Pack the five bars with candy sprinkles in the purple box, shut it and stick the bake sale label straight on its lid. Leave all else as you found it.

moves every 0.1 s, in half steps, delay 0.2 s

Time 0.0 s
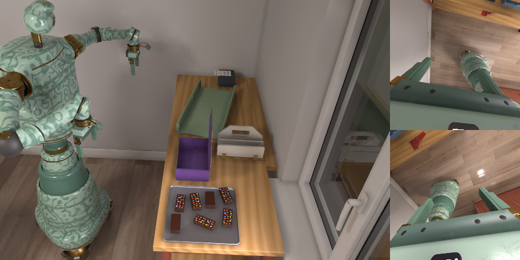C537 R394742527500600500478500402110e346694472 L419735702500600500494500400110e358695738

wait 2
R500502500e498496501 L500502500e498492501
Re495492503 Le496482500
Re494488505 Le494474501
Re492484506 Le494472501
R498500501e493484503 L498500501e494472501
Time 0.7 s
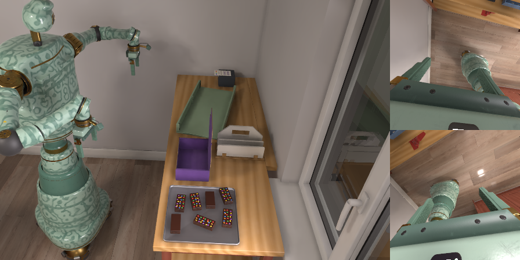C537 R394742527500600500478500402110e345693472 L419735702500600500494500400110e358694738

R500498500e493486503 Le494474501
Re495490503 L498498501e496480500
Le497488499
hold
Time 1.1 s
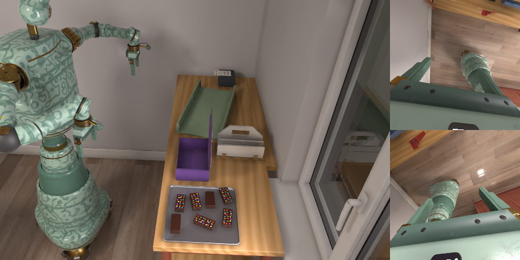C537 R394742527500600500478500402110e344690473 L419735702500600500494500400110e357688738

L500500500
hold
hold
hold
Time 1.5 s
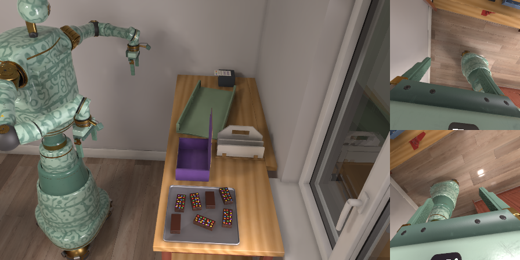C537 R394742527500600500478500402110e343689474 L419735702500600500494500400110e356686738

B501499501
B503497503
B506494508
B510490512
B514487517
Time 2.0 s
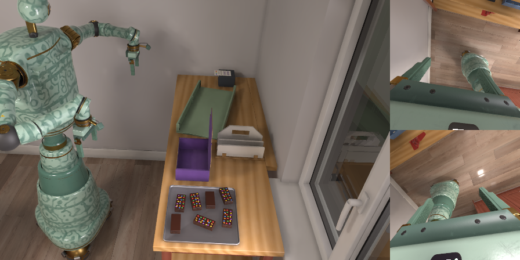C537 R394742527500600500479500402110e344689473 L419735702500600500494500400110e356686738

B518484521
B521481525
B524477528
B526475531
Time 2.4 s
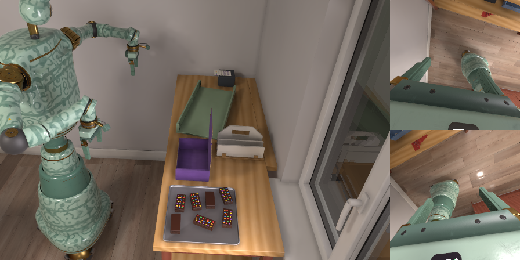C537 R402742524500600500483500401110e355689468 L418735700500600500499500400110e354686733

B529473534
B531472536
B533470539
B534469540
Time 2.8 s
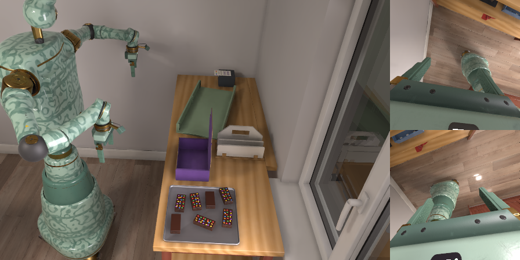C537 R417742519500600500492500400110e375689460 L418734696500600500508500400110e351686724

B535468541
B535468541
B536468542
B535468541
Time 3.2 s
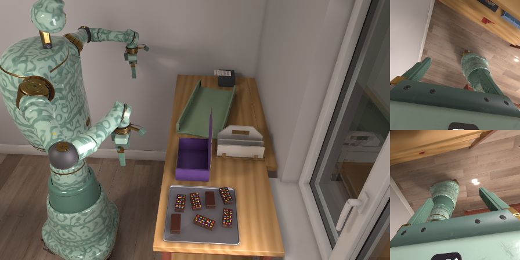C537 R435742516500600500502500400110e403689452 L418735692500600500518500402110e349686711

B534469540
B533470538
R497498499 B532471537
B529473534
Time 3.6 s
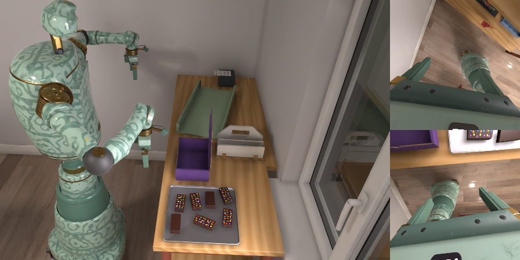C537 R460742515500600500515500401110e432689447 L419735687500600500531500405110e347686698

B526475531
B524478528
B521481525
B518484521
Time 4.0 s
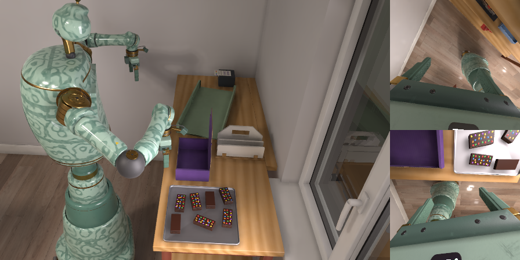C537 R476742515500600500524500403110e457689445 L420735683500600500540500408110e348686686

B514486517
B510490512
B506494508
hold
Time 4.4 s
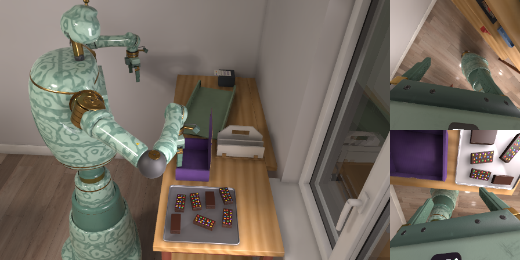C537 R489742517500600500531500405110e473689446 L421735681500600500546500411110e348686680

hold
hold
hold
hold
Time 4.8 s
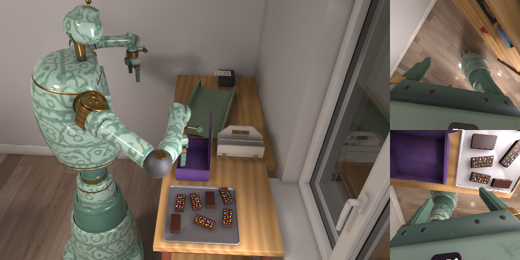C537 R492742518500600500533500406110e477689446 L421735680500600500548500412110e349686678

hold
hold
R501508488500488500460
R503520479500474500460
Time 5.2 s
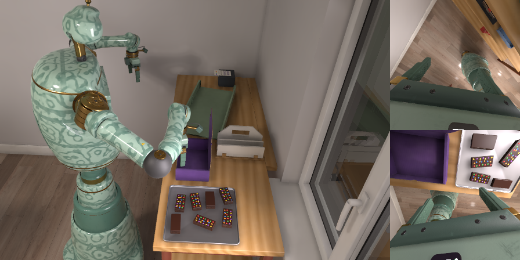C537 R492742518500600500533500406110e477689446 L421735680500600500548500412110e348686678

R506532466500462500460
R506538457500452500480
R508542452500444500500
R509544449500442500500
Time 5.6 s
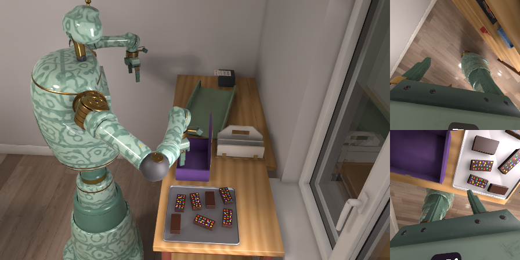C537 R492746514500600500548500412055e474690443 L421735680500600500548500412110e348686678

R509546449500440500500
R508546452500440500500
R508544452500442500500
R509544449500442500500
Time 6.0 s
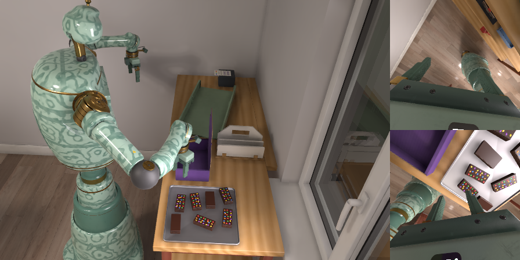C537 R494755504500600500579500439050e467692436 L421735680500600500548500412110e348686678

R507546450501442497500
R506548457502448499500
R504546471500466500500
R503542488500482500500
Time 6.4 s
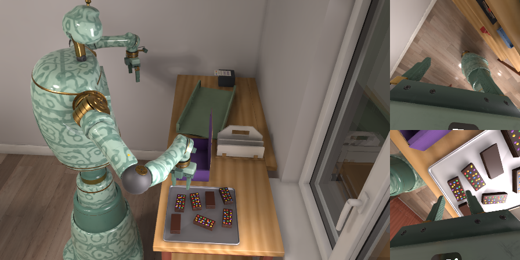C537 R496765493500600500597500477050e461692431 L421735680500600500548500412110e348686678

R501526497
R499508498
hold
hold
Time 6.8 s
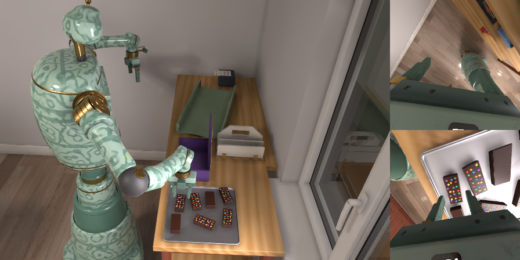C537 R496773489500600500600500493050e459694431 L421735680500600500548500412110e348686678

hold
hold
R497518504499502498500
R495536504
R495542503
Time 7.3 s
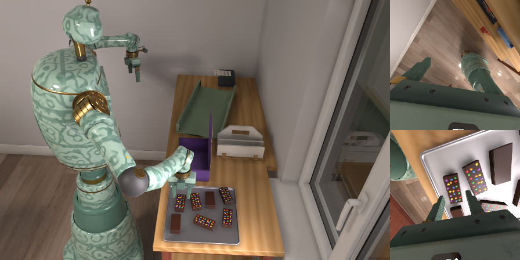C537 R496773489500600500600500493050e459694431 L421735680500600500548500412110e348686678

R498538501
R500534500500502500500
R500530500
R500518500
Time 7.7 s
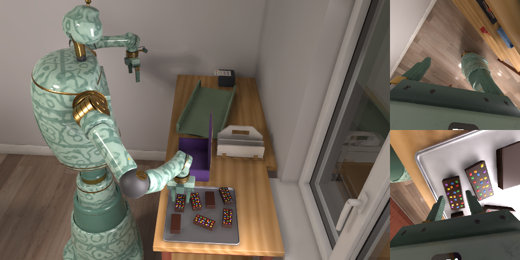C537 R495781490500600500600500492050e459698432 L421735680500600500548500412110e348686678

hold
hold
hold
R500498500500500500497
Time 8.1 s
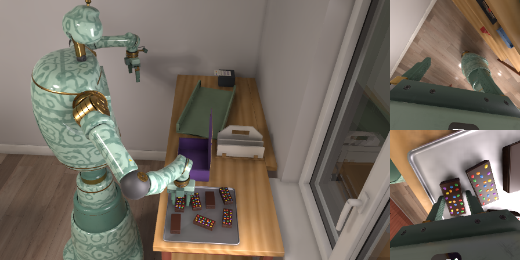C537 R495786490500600500600500492050e460700434 L421735680500600500548500412110e348686678

R500500500500500500496
hold
R499500498500500500497
hold
R500498500500500500497
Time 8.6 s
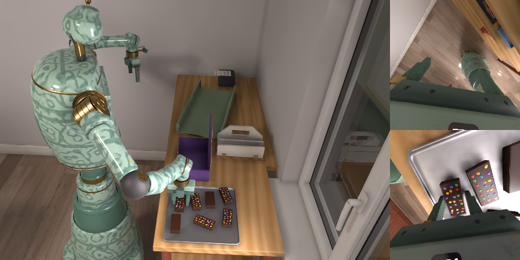C537 R495786490500600500600500492046e460700434 L421735680500600500548500412110e348686678

hold
R500500500500500500497
hold
hold
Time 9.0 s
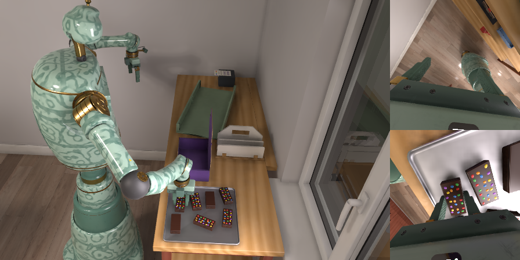C537 R495785490500600500600500492040e460700434 L421735680500600500548500412110e348686678

R498488501500500500497
R498464501
R500438509500504500500
R502420523500512500500
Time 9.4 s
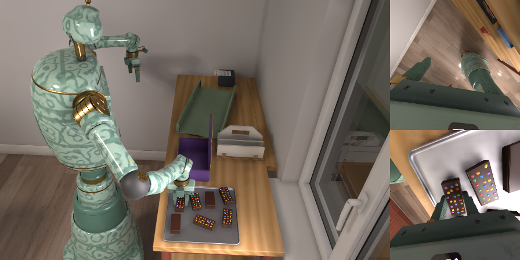C537 R495785490500600500600500492036e460700433 L421735680500600500548500412110e348686678

R505424548500526500497
R509442578500542500496
R510460599500552500508
R512468608500556500500
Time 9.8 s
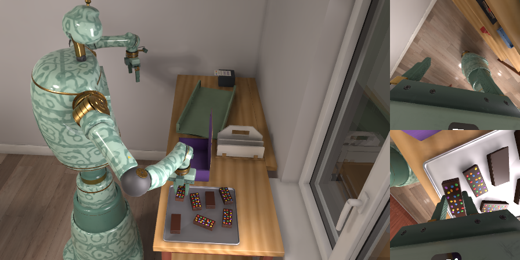C537 R496770495501600500598499482035e462696433 L421734680500600500548500412110e348686678

R512470608500558500508
R513470605500558500500
R513472605500558500500
R512476608502558499500
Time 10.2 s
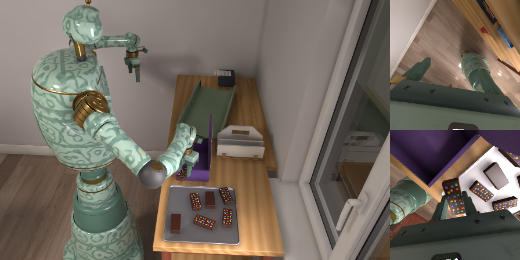C537 R499763516500600500584500446034e474701448 L421735680500600500548500412110e349686678

R512480609502558499500
R514486608502558499500
R516496608502558499500
R518504607502560499500
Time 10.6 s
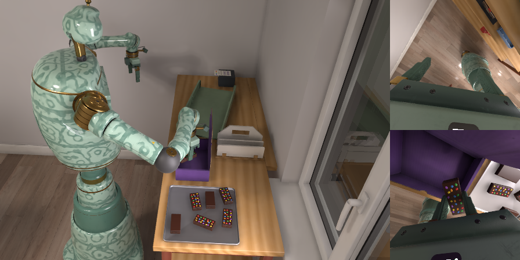C537 R501758539500600499555499416033e484701468 L421735680500600500548500412110e349686678

R519514604502558499500
R518526598502552499500
R514538575502540499500
R507546539502522499500
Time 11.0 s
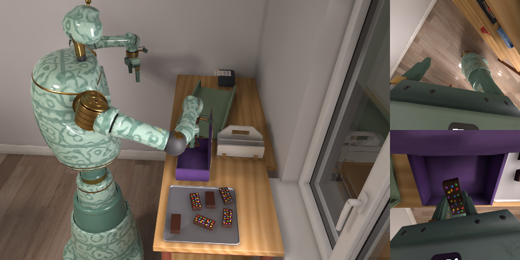C537 R505758561500600499516499401033e488700491 L421735680500600500548500412110e349686678

R503540510
R501522497
hold
hold
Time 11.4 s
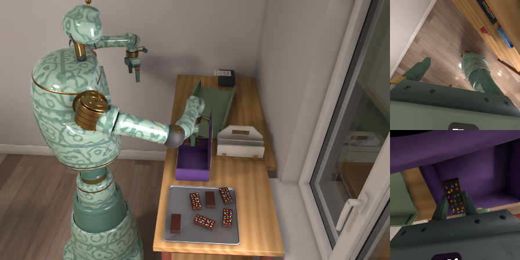C537 R507767572500600499497499400033e486704502 L421735680500600500548500412110e349686678

hold
R501516497500498500500
R504536498500496500500
R504554498
